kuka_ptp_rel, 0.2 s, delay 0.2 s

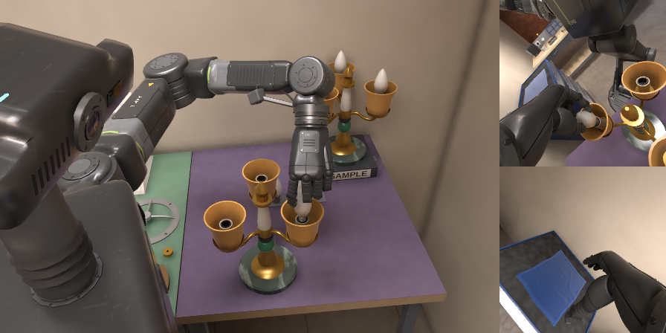R joints 18 108 19 88 107 -90 4, 339 -518 510, 0 0 -100, 100 0 0, 96, tips 15 -12 123, 21 106 124, 4 106 125, -13 107 122, -28 104 102. L joints 95 59 -86 105 130 -86 -72, 353 204 270, 0 0 -100, 50 87 0, 4, tips 0 -32 125, 29 -58 126, 6 -44 72, -10 -42 64, -22 -40 58. Torso joints 378. Base. Camera 91 -308 811, 24 74 -62, 93 -37 -8

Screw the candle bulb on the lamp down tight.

L: GRIP(13.5)
L: SET_thumb({thumb_x 6.4, thumb_y 5.4, thumb_z -0.1})
L: SET_index({index_x -6.6, index_y -5.7, index_z 0.0})
